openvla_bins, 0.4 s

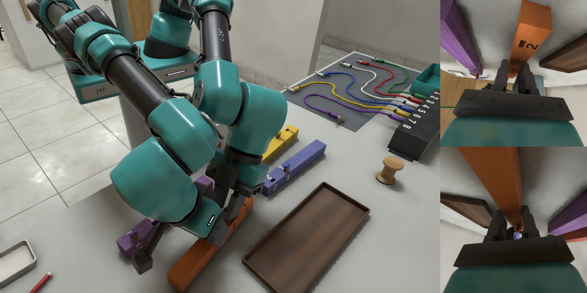R -16 151 522, 41 58 71, -78 -19 60, 31. L 9 114 541, -28 92 25, 81 37 -46, 22. Camera 489, 1 -77 -64

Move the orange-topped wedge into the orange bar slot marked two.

128 128 128 128 128 128 0 128 129 128 128 128 128 0
